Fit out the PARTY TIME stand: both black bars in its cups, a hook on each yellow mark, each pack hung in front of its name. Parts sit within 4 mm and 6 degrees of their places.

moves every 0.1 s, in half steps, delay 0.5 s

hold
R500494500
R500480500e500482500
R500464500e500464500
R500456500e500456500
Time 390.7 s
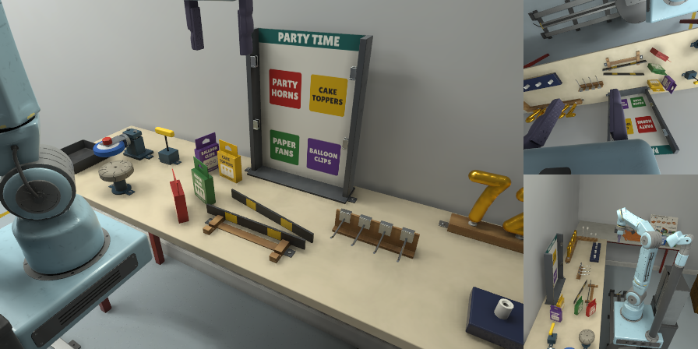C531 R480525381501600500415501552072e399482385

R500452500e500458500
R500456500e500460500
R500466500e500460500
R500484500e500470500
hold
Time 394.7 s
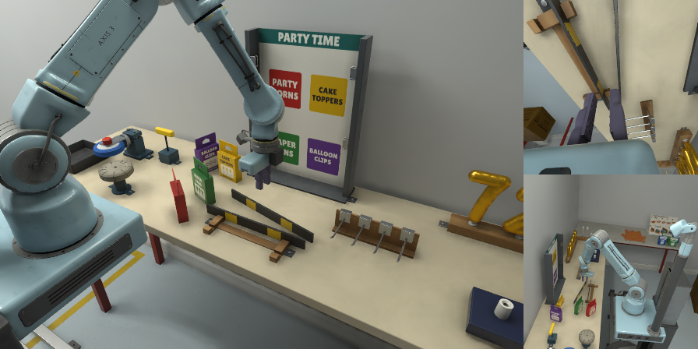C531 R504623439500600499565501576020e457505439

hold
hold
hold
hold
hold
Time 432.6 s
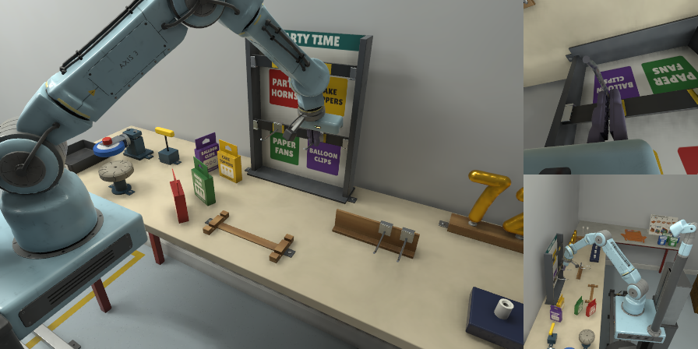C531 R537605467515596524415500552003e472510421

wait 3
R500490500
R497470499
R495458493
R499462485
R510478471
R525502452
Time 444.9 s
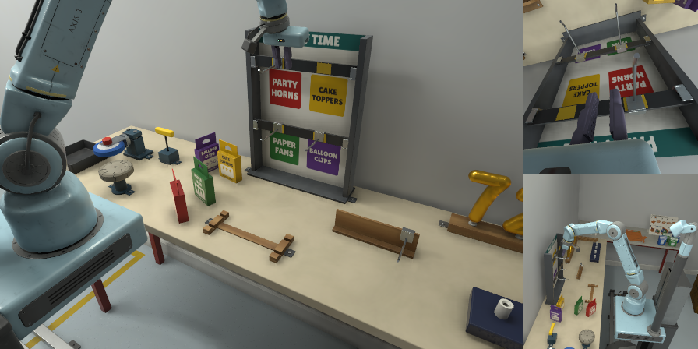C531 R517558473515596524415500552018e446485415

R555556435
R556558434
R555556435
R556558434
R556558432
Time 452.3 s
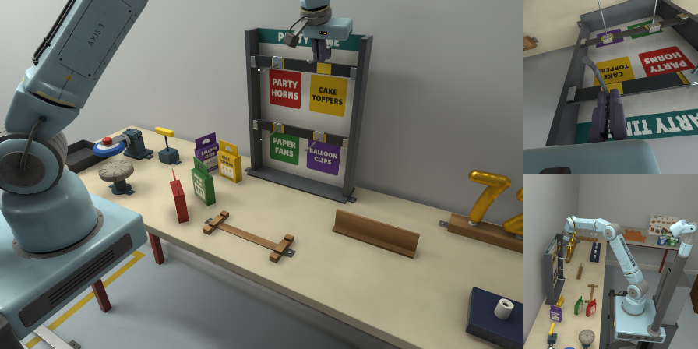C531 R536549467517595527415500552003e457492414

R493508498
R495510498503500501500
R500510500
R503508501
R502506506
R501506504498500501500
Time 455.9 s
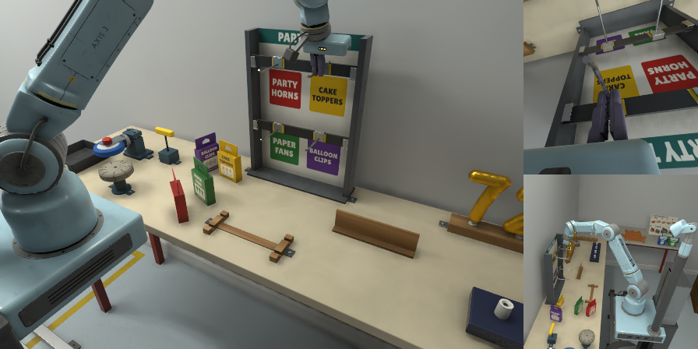C531 R536558467515595525415500552008e459494415

R481458484498500501500
R467474463497502503503
R451490444495502504500
R436506438493502505500
R426514451489504506500
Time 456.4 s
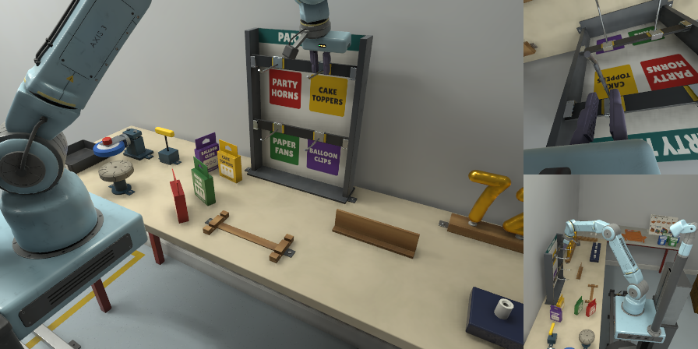C531 R535553466515595525415500552018e457492414

R415522472486506509500
R406526499483506513500
R401530522480506514500
R403532538478508515500
R408530550480508514500
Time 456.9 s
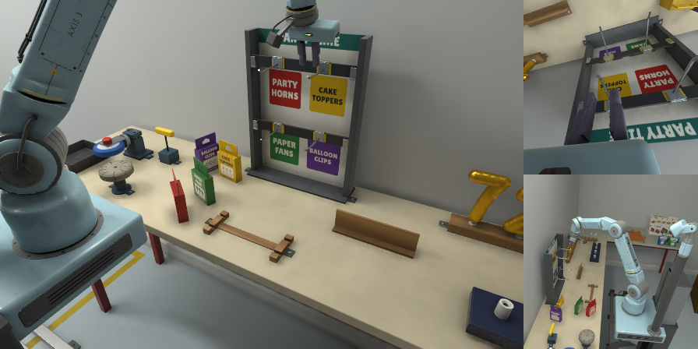C531 R523550454513597521416500554021e444482407

R410532555480508514500
R412532556482506515500
R413530558482506515500
R413530558482508515500
R413530558482508515500
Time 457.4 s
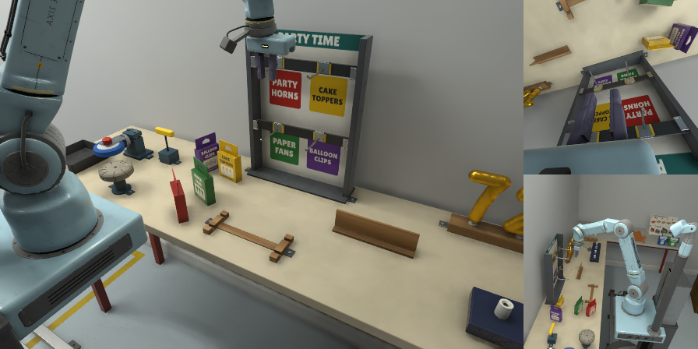C531 R497558457502600503420500560021e434478412

R415534559482508515500
R423538563482506515500
R432546570485506516500
R444554574487506516500e527552571
R462562576488506513500
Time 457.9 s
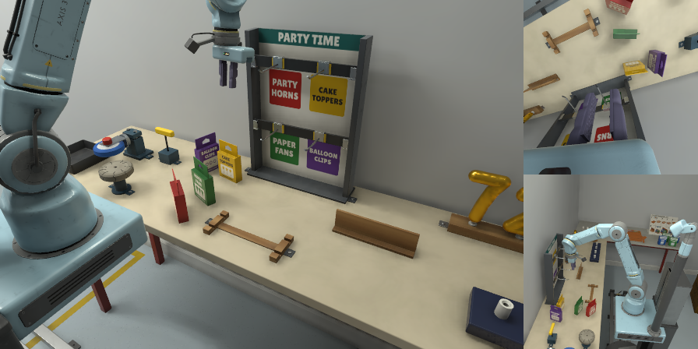C531 R475565471490599488424500564021e432481422

R485568574489506511500
R503574576492504507500
R521574573496502506500
R526578565498502505500
R525584555497502503500
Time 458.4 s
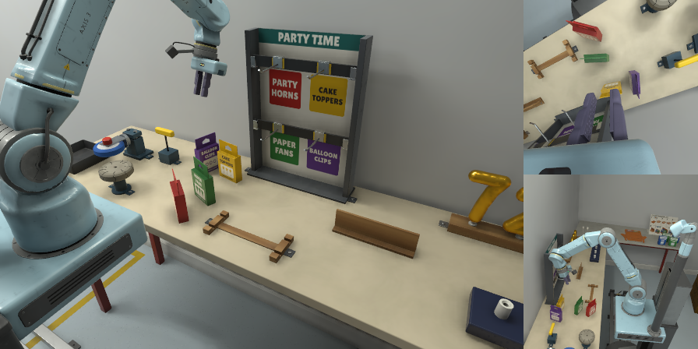C531 R454578491474593473428500570021e436494444

R517578539
R509562518
R501500502500500500500
hold
hold
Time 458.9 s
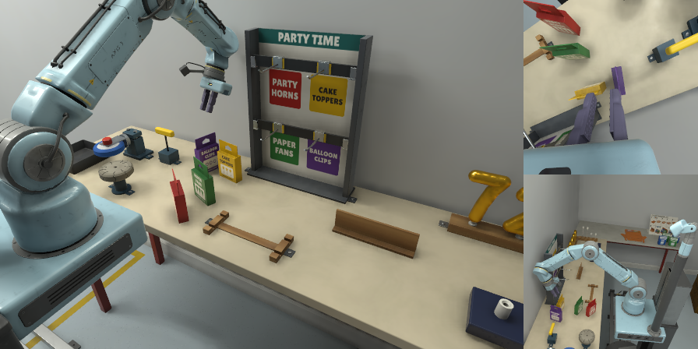C531 R457599510467589468430500572021e444519463

hold
hold
R503514503506500493500
R505528507512500487500
R504530505514500486500
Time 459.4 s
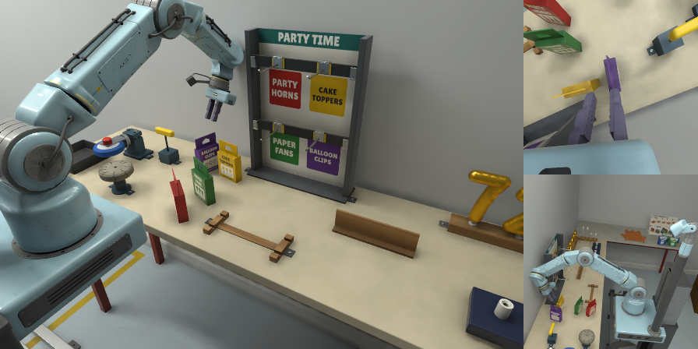C531 R458604513467588467431501572021e445522464

R506526504513500489500
R503516503508500493500
hold
hold
hold
hold
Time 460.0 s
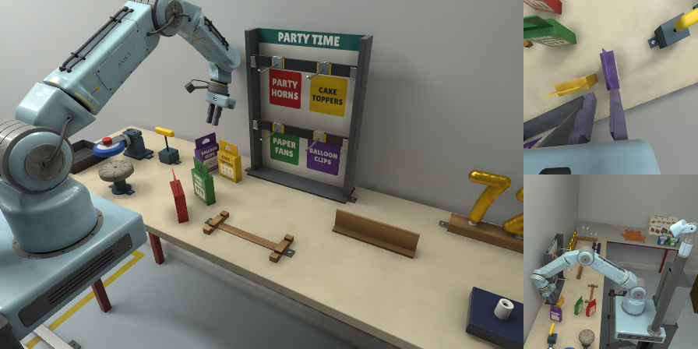C531 R458609514474593474431500572021e444520464

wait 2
R500514500
R500528500
R499540498
R501542497
R503536497500502500500
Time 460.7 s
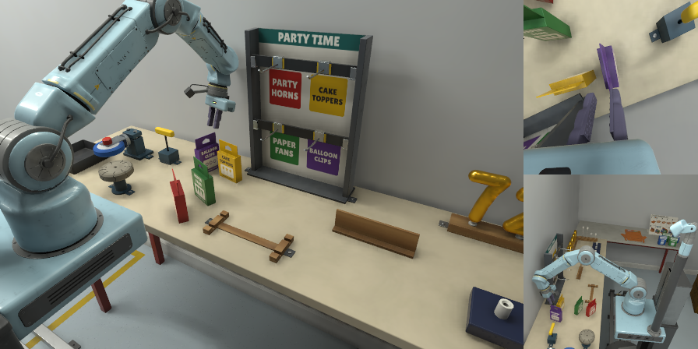C531 R459611514476594477431500572021e443519463

R503526497
R501512497
hold
hold
R500500500500500500479
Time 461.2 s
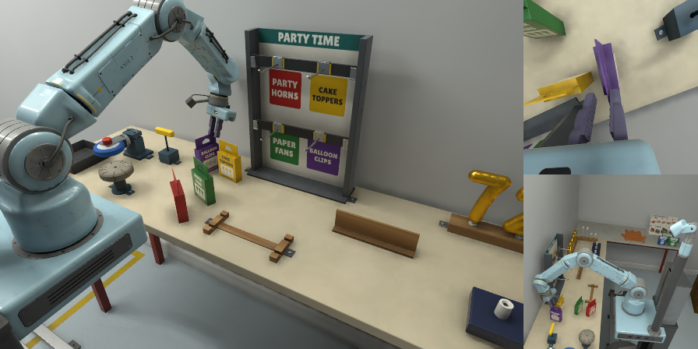C531 R459620514476594477431500572021e445524466

hold
hold
hold
hold
hold
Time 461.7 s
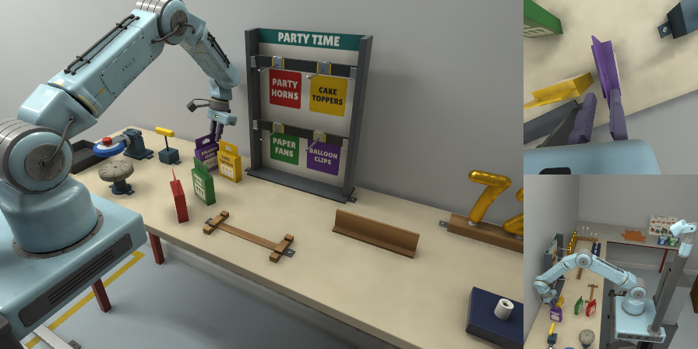C531 R459622514476594477431500573018e445525466

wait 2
R500480500
R500458500
R498440494
R495432487500502500500
R487432466500504500500
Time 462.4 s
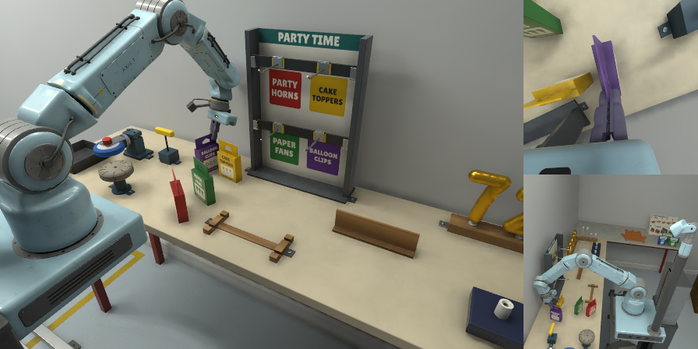C531 R459622514476594477431500573001e445525466

R478432446500506500500
R473432433501508502500
R475434428501512502500
R485438420501514502500
R499444417501518502500
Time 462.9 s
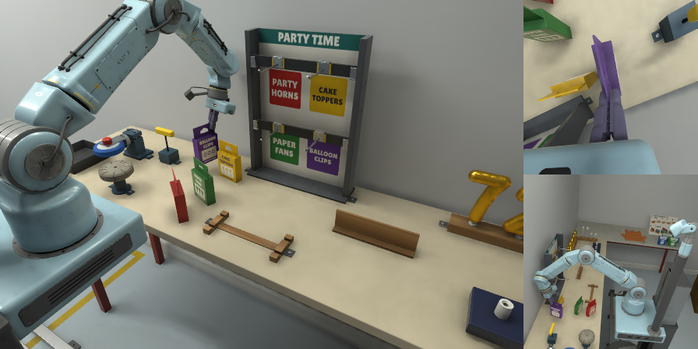C531 R458608512476594477432500573001e442513460

R517452415501522502500
R532462413501526502500
R545472415503530503500
R554478416503530503500
R560486420503530501500
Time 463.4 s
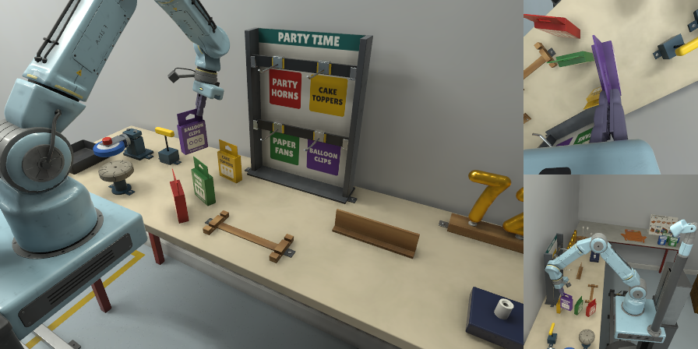C531 R453591492473594481440499580001e437493442

R565490422503532501500
R567492423503532501500
R566492426503530501500
R566492426503530501500
R567492423504530499500
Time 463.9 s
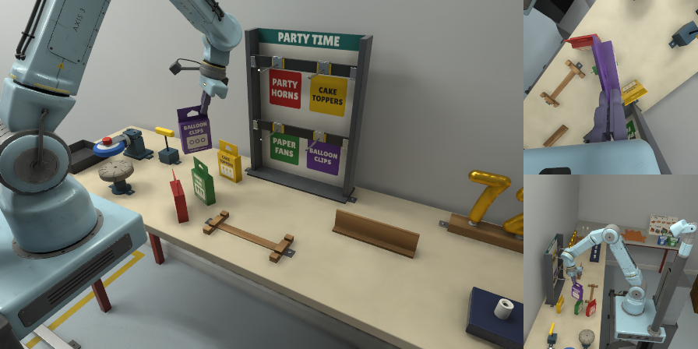C531 R464582469467594492463495593001e438484425

R568494425504532499500
R570494425504532499500
R573500428504532500500
R576504435504534500500
R579516449502532499500
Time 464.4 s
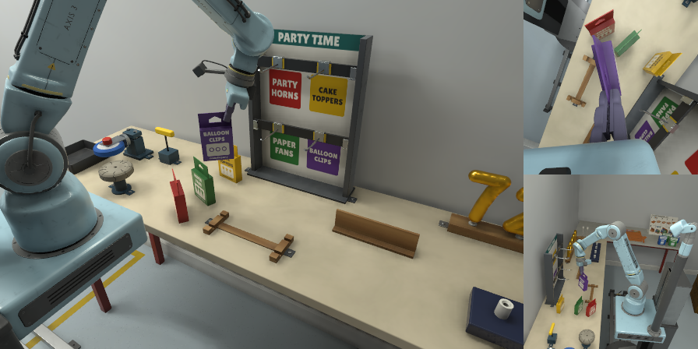C531 R483580448466594504492492599001e444484414

R581528465501530497500e557536481
R577542490504526499500e559544491
R570552515504520499500
R560564540501514497500
R553568555501512497500
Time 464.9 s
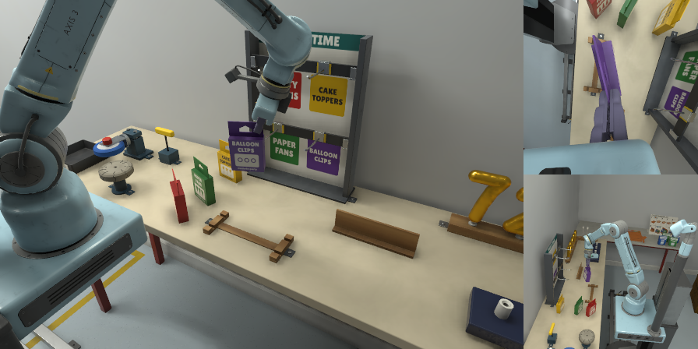C531 R503580429469593518522488597001e454488407

R548560559502510499500
R546550560500506500500
R537534552
R524518542
R511506524
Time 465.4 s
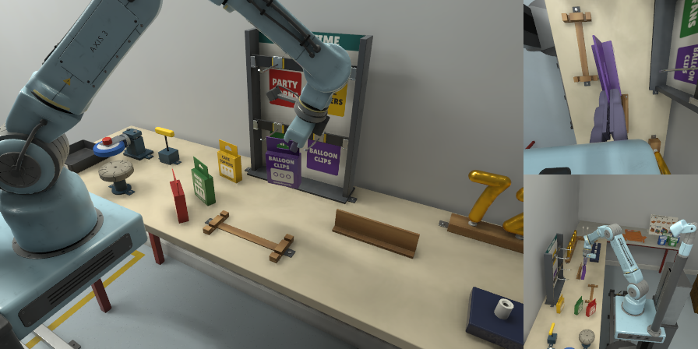C531 R522593432475593526541486590001e470502410

hold
R500500500502502499500
hold
hold
hold
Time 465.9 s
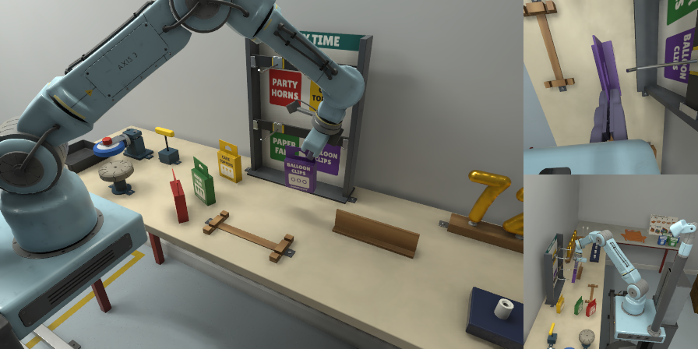C531 R532603444476593527544486589001e476513416

hold
R509498512
R515500524
R517506528
R516510526
R515510524
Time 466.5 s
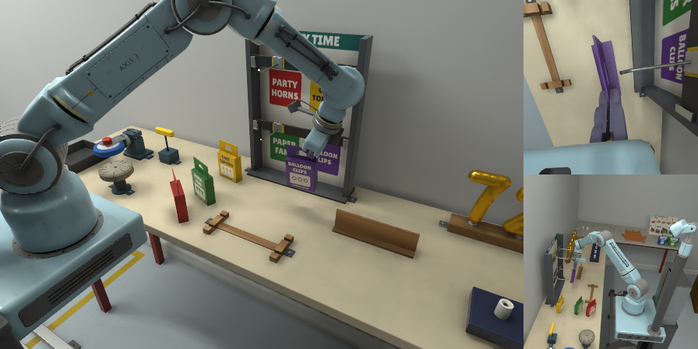C531 R532603445476593528545485588001e476513416

R517510528
R520506531
R523504534
R519504529
R512506521
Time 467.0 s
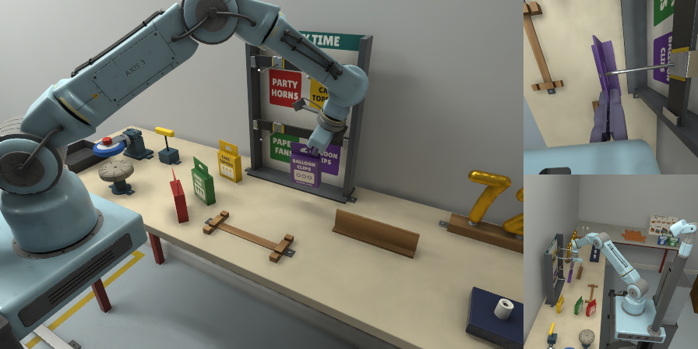C531 R536605452476593528545485588001e479519420

hold
R501502502
R500500500
hold
hold
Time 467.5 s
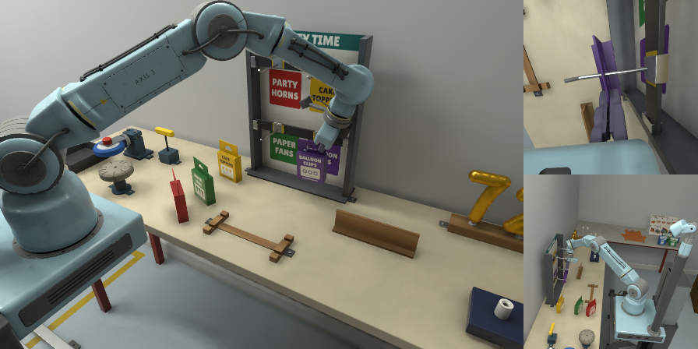C531 R541606460476593528545485588001e482527424

hold
hold
R500500500500500500512
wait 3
R504496500
R515486499
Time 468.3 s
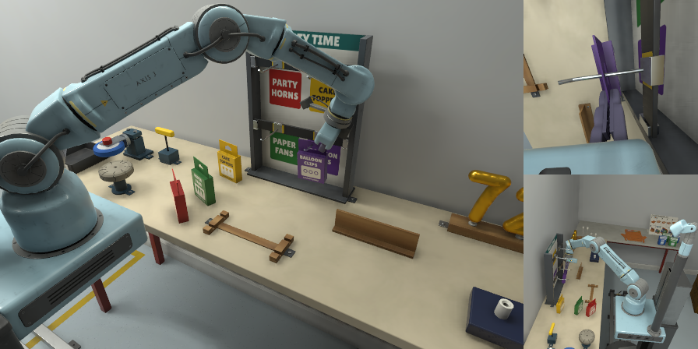C531 R541606460476593528545485588003e482527424

R523476493
R529468485
R521468475
R502478465
R481486456499500498503
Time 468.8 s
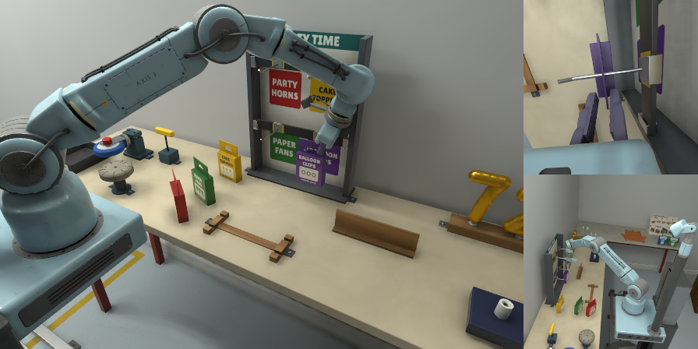C531 R543605460476593528545485588018e482528424

R463490452497502497503
R446494458495504493500
R434500471491506488500
R423502488488510485500
R413504501485512482500
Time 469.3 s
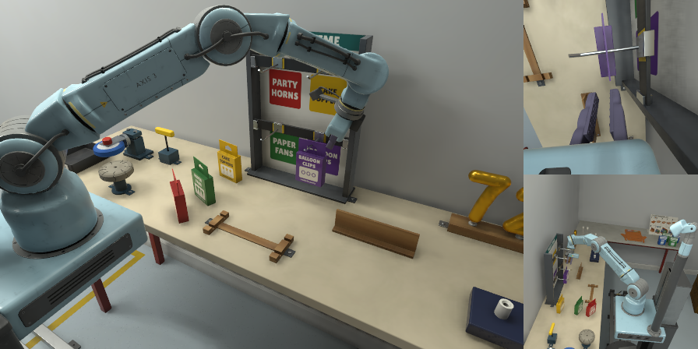C531 R545598452477593528545485588020e482525420

R405504508482512479500
R402504518479514478500
R405506525479516478500
R407506531477516479500e409462553
R408504532477514479500e412470550
